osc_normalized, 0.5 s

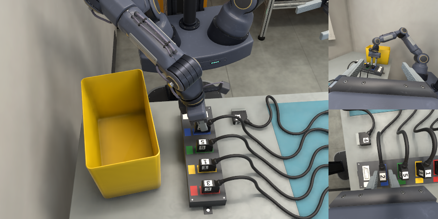R 538 -87 89, 3 26 -97, 99 -13 0, 29. L 417 237 308, 12 -99 -7, -99 -12 -1, 110. Camera 1075 -268 891, -60 8 -80, 17 98 -4

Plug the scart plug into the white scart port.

[-0.001, 0.002, -0.139, 0.000, 0.000, 0.000, 0.47, -0.001, -0.001, 0.000, 0.000, 0.000, 0.000, -1.00]
